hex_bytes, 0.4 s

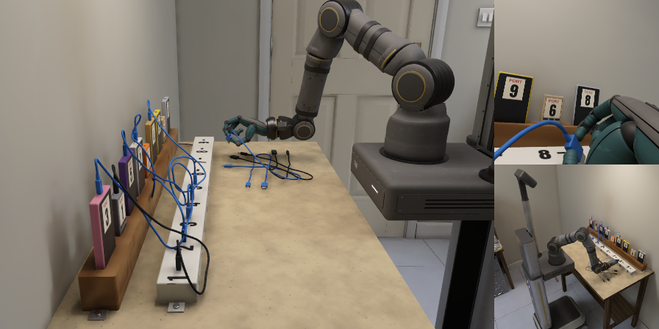R -52 354 1240, -77 54 -35, -63 -55 54, 6, tips 14 26 90, 15 50 91, 6 38 53. Base. Camera 1243, 0 33 95, 100 -1 0

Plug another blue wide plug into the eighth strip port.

74E90677758B898D28FFF800800800800800800800800800800800800
